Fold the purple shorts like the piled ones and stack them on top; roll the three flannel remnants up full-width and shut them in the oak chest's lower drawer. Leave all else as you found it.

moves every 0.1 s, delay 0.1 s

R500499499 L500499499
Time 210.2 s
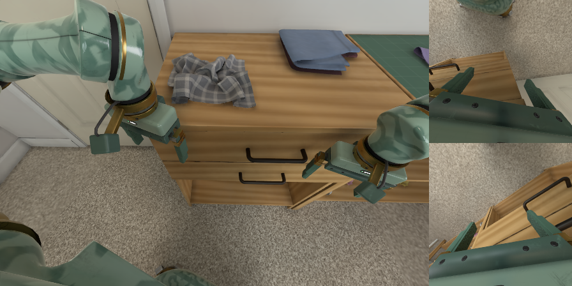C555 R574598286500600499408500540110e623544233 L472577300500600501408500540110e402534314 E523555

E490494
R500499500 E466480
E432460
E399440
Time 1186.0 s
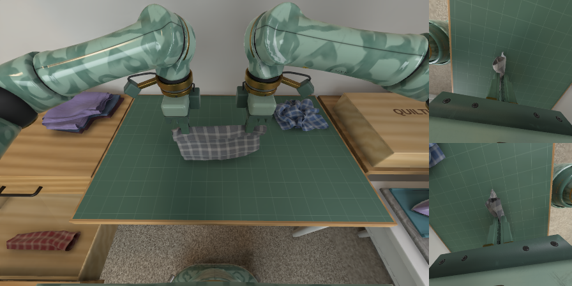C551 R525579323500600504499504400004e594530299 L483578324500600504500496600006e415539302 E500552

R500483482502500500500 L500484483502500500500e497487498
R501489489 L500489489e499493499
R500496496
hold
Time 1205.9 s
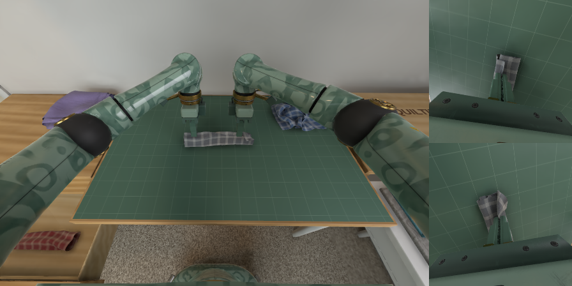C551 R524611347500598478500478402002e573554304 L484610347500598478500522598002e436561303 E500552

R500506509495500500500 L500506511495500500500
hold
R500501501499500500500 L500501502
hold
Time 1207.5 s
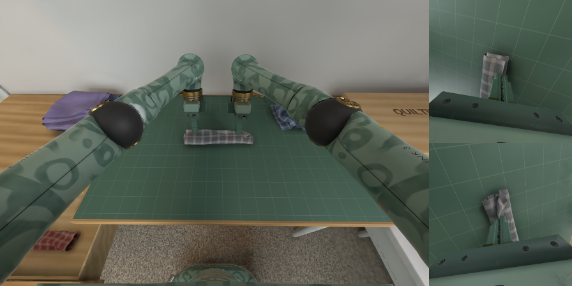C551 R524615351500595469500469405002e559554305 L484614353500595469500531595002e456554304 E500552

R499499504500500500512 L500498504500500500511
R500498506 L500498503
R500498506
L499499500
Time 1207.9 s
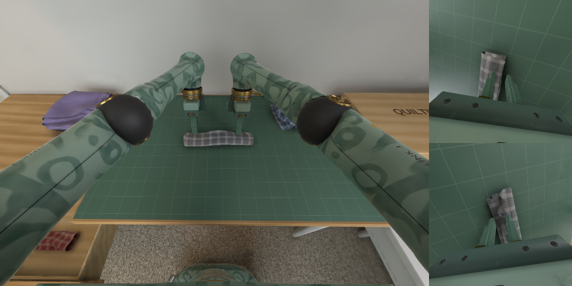C551 R524614353500595469500469405022e554552304 L484614355500595469500531595023e462550303 E500552

L500499500500500500500
hold
hold
hold
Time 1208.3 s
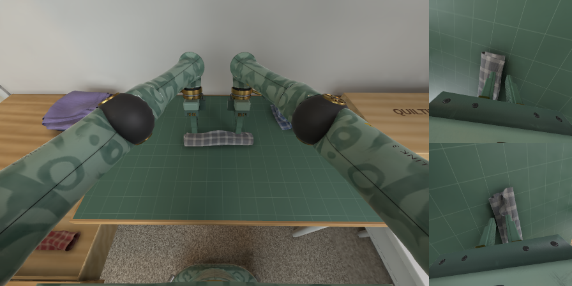C551 R524614354500595469500469405022e551552304 L484614355500595469500531595023e463550303 E500552

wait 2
R500499503505500500509 L501500502504500500509
R500498507509500500500 L500498505509500500500e458530502
R501498508512500500493 L499497505512500500493e461530500
R501497509514500500500 L500495508514499500500
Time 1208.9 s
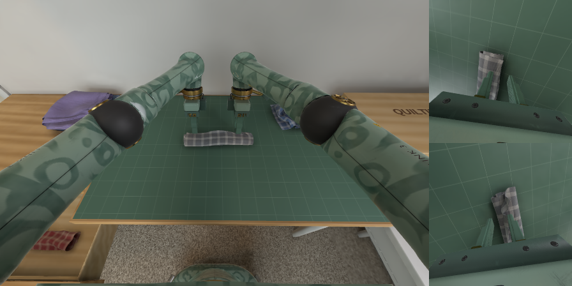C551 R524614355500597475500475403031e557552305 L484614356500597475501525597032e454556304 E500552

R501496509515501500500 L501496507514500500500
R500491506512501501503 L500492504511500499503
R500487500508500500506 L499488500507500499506
R500484497505500500500 L500486497505500500500
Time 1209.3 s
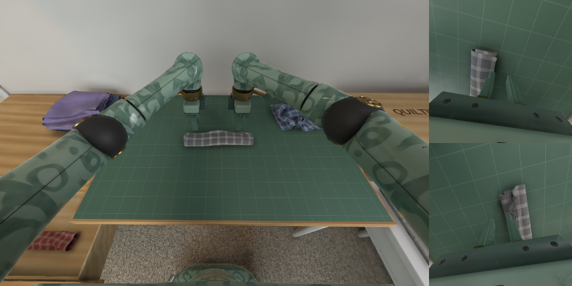C551 R524612359500600494499494400027e569553305 L484611359500600494500506600028e443562303 E500552

R500485496504500500503 L501487495504500500503
R501490491 L500492488503500500500
R501497484501500500504 L498497481501500500503
R501500480 L498500477
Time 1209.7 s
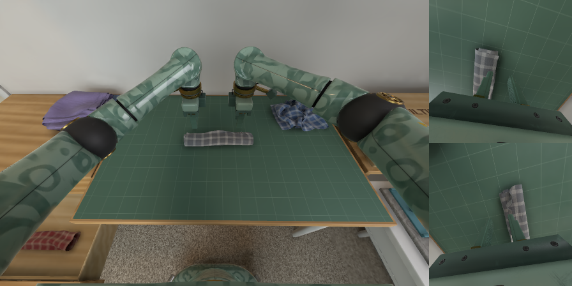C551 R524607357500600500499500400033e575551304 L484607357500600500500500600034e437564302 E500552

R500500479499500500503 L499500477499501500504
R500499479 L498500476
R501499481 L498499478499500500500
R501499488 L499500486
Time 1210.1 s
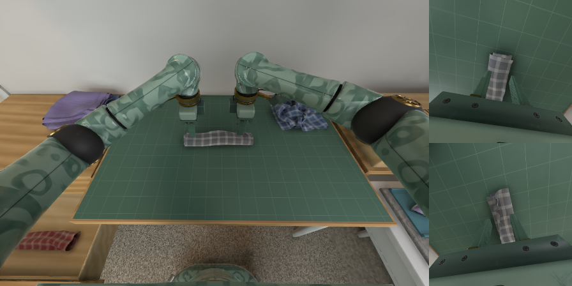C551 R525607349500600500499500400040e581551303 L483606348500600501501499600041e430566301 E500552

L500500494
hold
R500500500
R500500499 L500500500500500500497
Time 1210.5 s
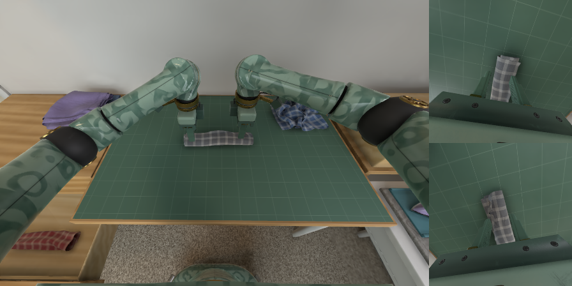C551 R525607346500600500499500400040e583551302 L483607344500600500500500600041e427567300 E500552

R501506497 L501505499500500500497
R501512496500500500497 L502511498
R502515495 L502515497
R502515495 L502515497
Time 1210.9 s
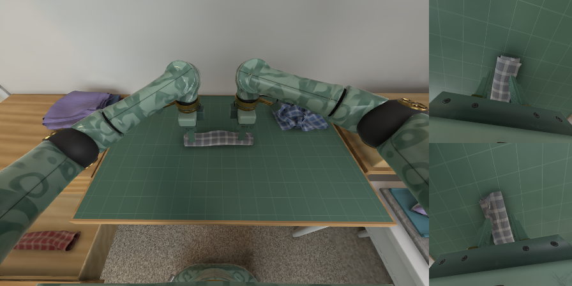C551 R525610345500600500499500400038e584553302 L483609344500600500500500600038e428568300 E500552

R501516497 L501516497
R500516498 L501516498
R500517499 L500517500
R500516500 L500516500
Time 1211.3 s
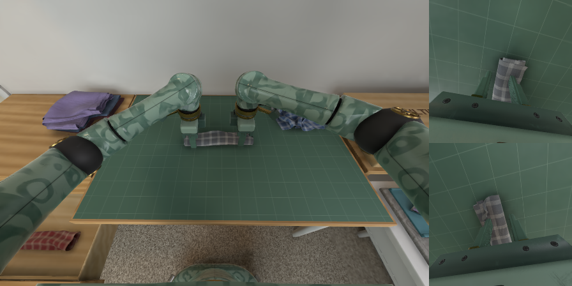C551 R526616344500600500499500400037e584557301 L484616343500600500500500600038e428572298 E500552

R500510500 L500511499
hold
R501504500
hold
